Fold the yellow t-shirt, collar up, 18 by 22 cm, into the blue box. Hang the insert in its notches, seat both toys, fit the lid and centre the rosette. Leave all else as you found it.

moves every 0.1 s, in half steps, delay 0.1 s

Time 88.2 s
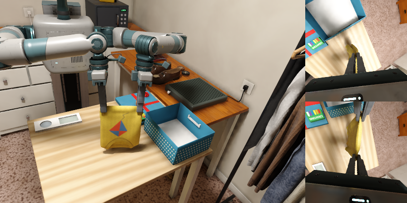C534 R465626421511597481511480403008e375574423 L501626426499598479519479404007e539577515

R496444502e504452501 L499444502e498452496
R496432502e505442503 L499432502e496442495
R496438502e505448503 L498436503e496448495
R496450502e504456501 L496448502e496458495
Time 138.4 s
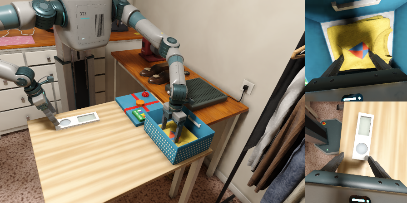C534 R396676462530594516548500412098e303569439 L544681452500600500553500415100e534592534

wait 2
R508498503 L500502503
R515498506 L503502502
R524498507
R530498509 L506500502
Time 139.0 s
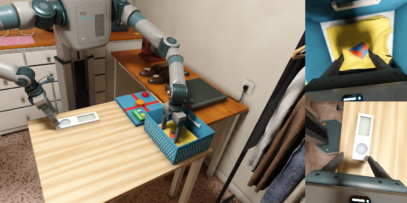C534 R397676462530594516548500412098e304570438 L544682452500600500553499415100e534592534

R539496511 L509500501
R545496513500500500497 L510500500
R547496514500500500497 L510500500
R545498513 L509500501
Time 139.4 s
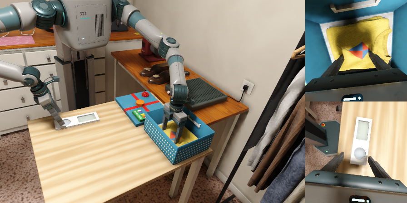C534 R401676463530594516548500412098e309574435 L545682452500600500553500415100e534592534

R542498513 L510500503
R540498513 L512500501
R537500514 L512500501
R535502513 L512500501
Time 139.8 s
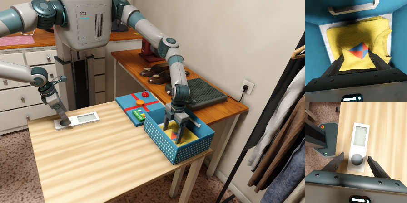C534 R409676465530594516548500412095e316579431 L546682451500600500553500415100e533592533

R531504512e536518481 L510500503
R529504511e536514481 L510500503
R525504510 L509500501
R519504508 L509500501
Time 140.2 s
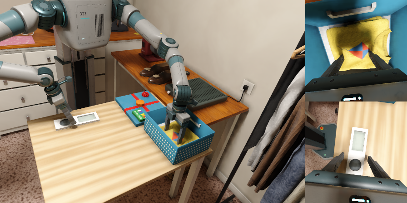C534 R415677467530594516548500412095e322582428 L548682451500600500553500415100e533592533

R514504508
R510504507 L505500503
hold
hold
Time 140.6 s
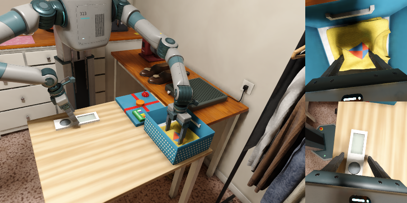C534 R418678468530594516548500412095e325584426 L549682451500600500553500415100e532592532

hold
L500496503
R500500503 L500488503
R502502504 L500478503e501484496
R502504504 L499470504e506478495
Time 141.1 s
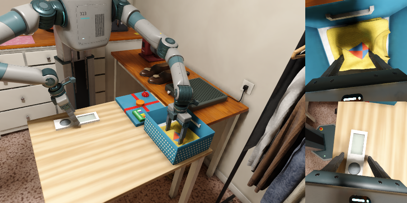C534 R419678468530594516548500412095e326585426 L549681451500600500553500415100e532592532

R504506505 L499458504
R502508504 L498450503
R504510505 L496440502
R502510504498500499497 L495436504500500500497
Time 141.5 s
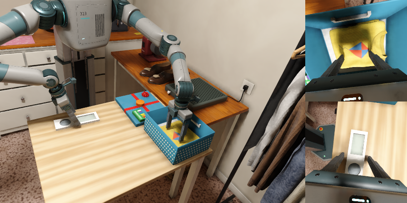C534 R419679469530594517548500412095e326586426 L549675451501600500553499415100e535587533

R504510505 L494432505
R504508505 L494428505500500500497
R504508505 L489424509
R504508505 L486422510
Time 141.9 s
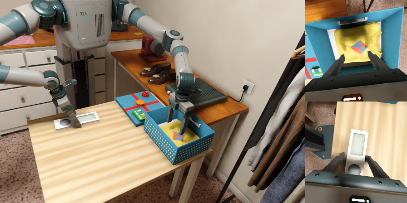C534 R420681469530594516548500412092e327587426 L549666451501600500553499415093e538581535

R502508504 L486426512
R502506504 L486432512502500501496e509458504
R502504504 L487444511
L491456509
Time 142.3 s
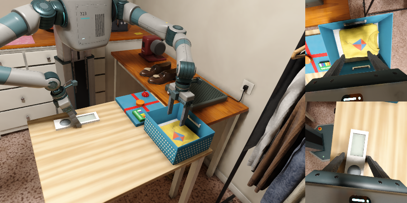C534 R420683469530594516548500412092e328588426 L546652452501600499553499415090e541574537

R500500503 L494472508
R500500503
hold
R500500503500500500490
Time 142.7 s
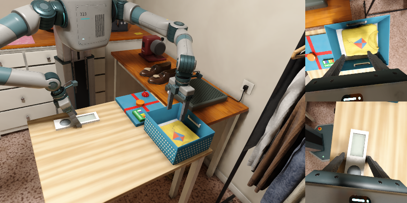C534 R420684469530594516548500412092e328589426 L545646453501600500553500415090e542570538

hold
hold
hold
hold
hold
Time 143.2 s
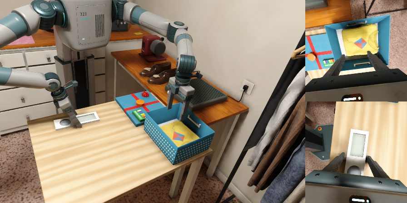C534 R420684469530594516548500412092e328589426 L545646453500600500553500415090e542570538

R500498503500500500492
hold
hold
R499498502500500500490
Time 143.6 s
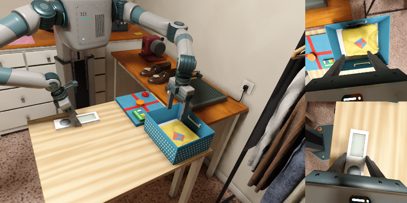C534 R421684469530594516548500412075e328589426 L545646453500600500553500415090e542570538

hold
hold
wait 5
R500496503 L498498506
R500494503 L497498508
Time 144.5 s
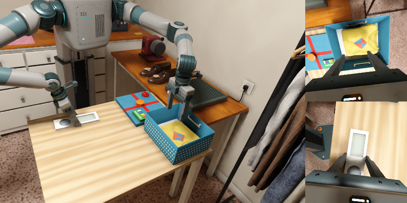C534 R420684469530594516548500412075e328589426 L545646453500600500553500415090e542570538

R500490503 L495498511
R500490503 L492496511
R500488503 L490496515
R502488504 L488496516
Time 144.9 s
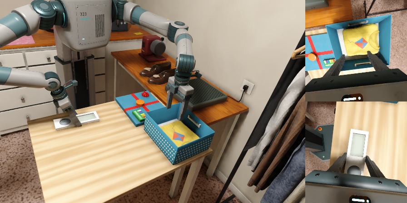C534 R420683469530594516548500412075e328588426 L544646454500600500553500415090e543570539

R502486504 L489496519
R503484502 L489496522
R503482502 L488496523
R503480502 L485496524499500502500
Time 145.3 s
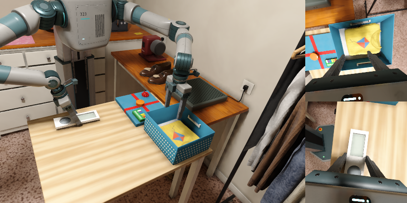C534 R421681469530594516548500412075e328588426 L542646457501600500553500415090e545570542

R503480502 L483498524
R504478501 L483498527499500502497
R504476501 L481498530500500500500
R507474500 L480496532
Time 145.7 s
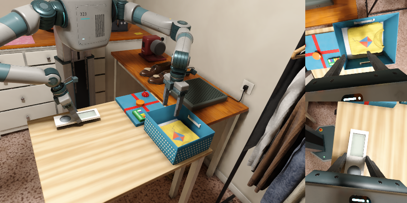C534 R421677469530594516548500412075e328587426 L539646461500600499553499415087e548570545

R509472501500498500500 L478498534
R510470500 L477498535
R516468499 L476498537
R525466496 L475498539502500501497
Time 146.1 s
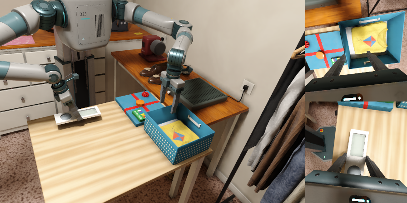C534 R423673469530594517548500412075e328585425 L536646465501600500553499415087e550570550

R536462494e533492484 L475500539e515498520
R544458490e541490480 L475502539e512498521
R554456487e551490477 L475502539e511498523
R562456485e557492475 L474502540
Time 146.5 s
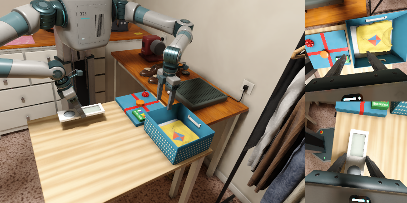C534 R429666467530594517549500413075e332584423 L531646472501600500553500415084e553570554

R570456484500498500500 L475502541
R576456483 L474502540
R580458481 L474504540499500502497
R583460480 L474504540
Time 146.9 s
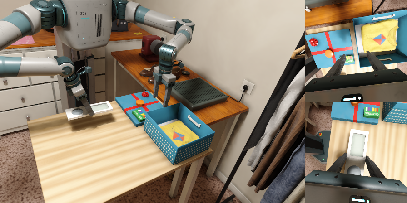C534 R441659464530594517549500413075e343582419 L527646479500600500553500415084e555570558

R584462482 L474504540
R586468483498500499500 L474504540
R586472483 L474504540
R585478484e583494488 L475504539
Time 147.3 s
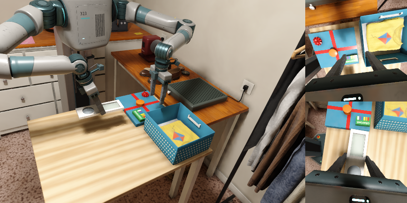C534 R454654461530594517549500413075e356582415 L523647484500600499553499415081e557571562

R585484484498498499500 L475504539
R588488487 L475506539
R594490486 L474506540e505500513
R598492486 L474508540
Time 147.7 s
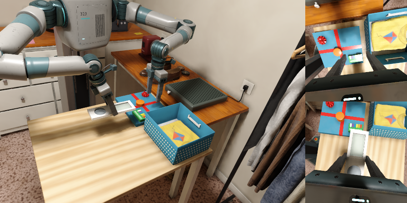C534 R471651458530594517550500414075e370581414 L518649491500600499553499415081e558572566

R603492487 L474508540
R606492489498498499500 L474510540500500500497
R610490490 L474512540
R611492489 L474512540
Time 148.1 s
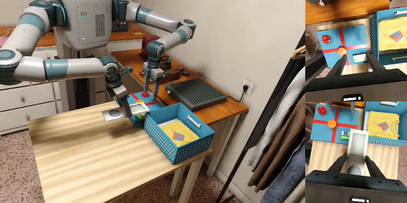C534 R488650455529594518551500414075e386582415 L514650498500600499553499415078e559573569

R610494490e603496522 L475514539
R609494492500498497500 L476514537
R606494492 L476514534
R603494493 L477514533
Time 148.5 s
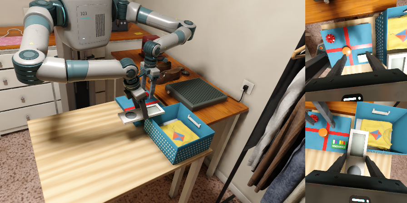C534 R505650454529594518552500414075e404581418 L510653503500600499553499415078e560574571

R596496492498500499500 L479514529
R591496493 L480514528
R584498496 L483514524
R577498496498500499500 L484516523
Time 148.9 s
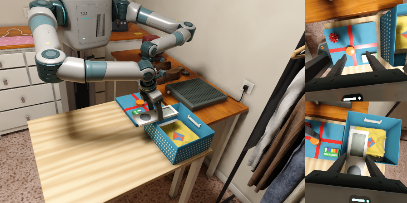C534 R523649452529594518553500415075e419581424 L507655508500600499553499415078e560577573

R570500496 L486516520
R564500496 L487516518
R558502497 L488516516
R553502498 L490514515
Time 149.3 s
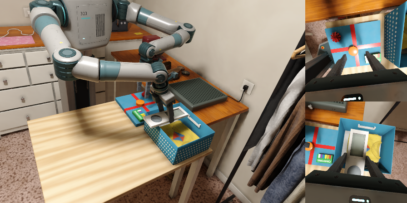C534 R537650452529594518553500415075e431581430 L504659512500600499553499415078e560579574

R546504498 L491514513
R540504499 L492514511
R536506498 L491514509
R532504500 L491512509
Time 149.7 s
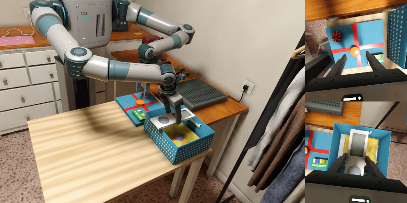C534 R545651451529594518553500415075e439582436 L503662514500600499553499415078e560581575

R527504500 L493510507
R524504500 L494510505
R520502502 L495508504
R516502502 L495508504
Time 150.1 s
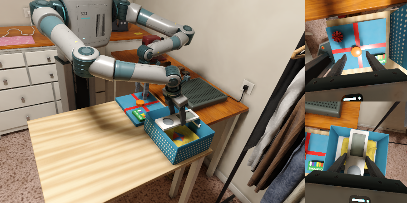C534 R550652451529594518553500415075e445582441 L502664515500600499553499415078e560583576

R513502499 L498506503
R510502500 L498504503
hold
R502498501 L497500500
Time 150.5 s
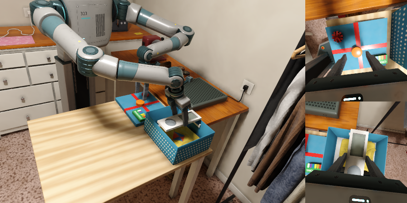C534 R553653451529594518553500415075e448582444 L502665515500600499553499415078e560584576

hold
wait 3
R494496501 L496498499
L494500498
hold
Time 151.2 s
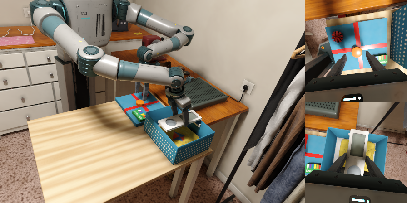C534 R554653451529594518553500415075e448582444 L502665515500600499553499415078e560584576

hold
hold
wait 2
R494498501
hold
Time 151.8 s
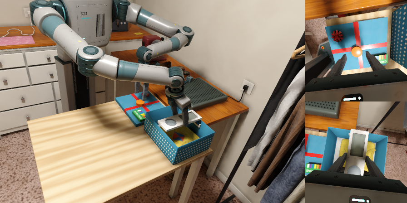C534 R553652451529594518553500415075e448582444 L502665515500600499553499415078e559584575

R494500501
R494500501500498500500
R496502502
R496504502
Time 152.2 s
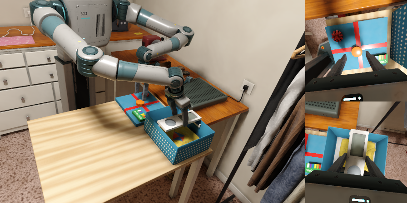C534 R553653451529594518553500415075e448582444 L502665515500600499553499415078e559584575

R496504502
R496506502
R496506502
R496508502
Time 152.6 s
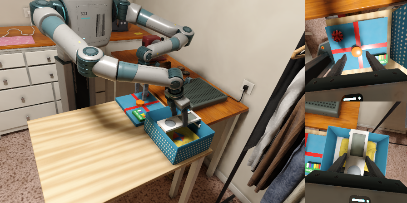C534 R553654451529594518553500415075e448583444 L502665515500600499553499415078e560584575

R497508500
R497508500
R497510500
R496510502
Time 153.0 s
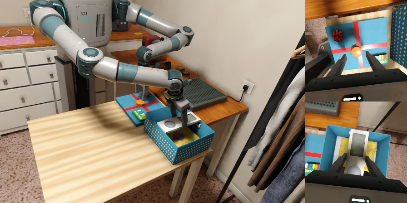C534 R553656451529594518553500415075e448584444 L502665515500600499553499415078e560584575

R496510502
R496510502
R497508500
R497508500
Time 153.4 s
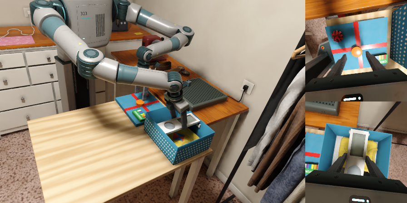C534 R553658451529594518553500415075e448585444 L502665515500600499553499415078e560584575

hold
R496502502
hold
hold
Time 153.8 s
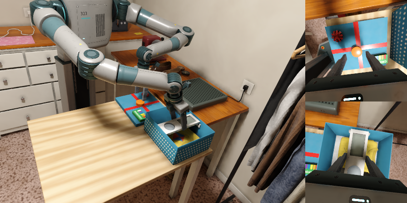C534 R553659451529594518553500415075e448586445 L502665515500600499553499415078e559584575

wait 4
R497498500
hold
R498500503500502500500
R498500503
R498502503
R497502500
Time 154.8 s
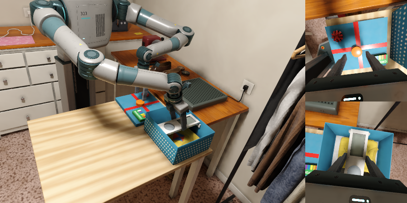C534 R553660452529594518553500415075e448586445 L502665515500600499553499415078e559584575

R497502500
R496502499
R497504500
R497506500
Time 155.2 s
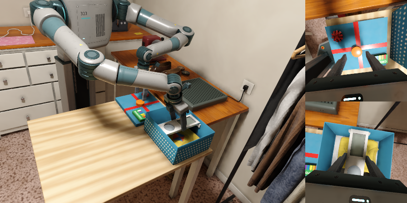C534 R553661452529594518553500415075e448587445 L502665515500600499553499415078e559584575

R497506500
R497504500
R497504500
hold
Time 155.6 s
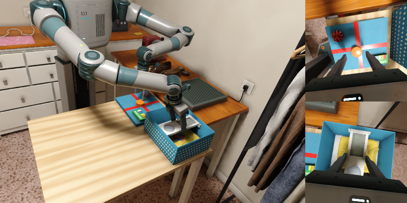C534 R553662451529594518553500415075e448587446 L502665515500600499553499415078e559584575

R496502502
hold
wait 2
R496500502500500500510
R496498502500500500518
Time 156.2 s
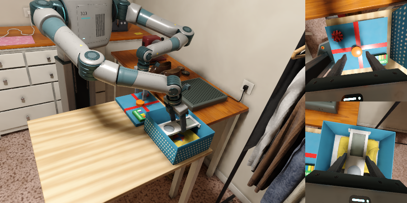C534 R553663451529594518553500415077e448588446 L502665515500600499553499415078e559584575

R497496500
hold
hold
hold
R497490500
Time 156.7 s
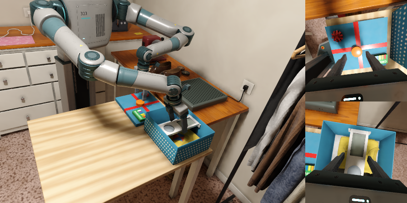C534 R553663451529594518553500415093e448588446 L502665515500600499553499415078e560584575

R497484500 L498500499500500500497
R496476502
R494472501 L497502500
R494468501
